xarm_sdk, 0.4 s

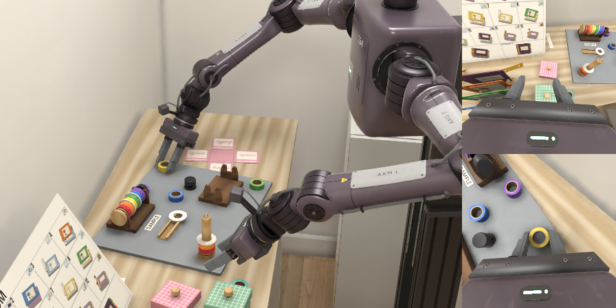R 585 -322 33, 43 33 -84, 61 -79 0, 40. L 464 337 208, 63 -30 -71, -44 -90 -1, 58. Base. Camera 518 1576 1171, -5 -86 -50, -100 6 1
right.set_servo_cartesian([585.4, -322.2, 32.8, 179.9, -33.1, 37.8])
right.set_gripper_position(309)
left.set_servo_cartesian([463.8, 336.8, 207.6, -179.5, -44.7, -26.2])
left.set_gripper_position(449)
base.move(0.0, 0.0, 0.0)

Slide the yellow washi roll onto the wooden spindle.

right.set_servo_cartesian([569.3, -259.4, 74.4, 179.9, -33.2, 37.8])
right.set_gripper_position(296)
left.set_servo_cartesian([463.6, 336.9, 207.6, -179.6, -44.8, -26.2])
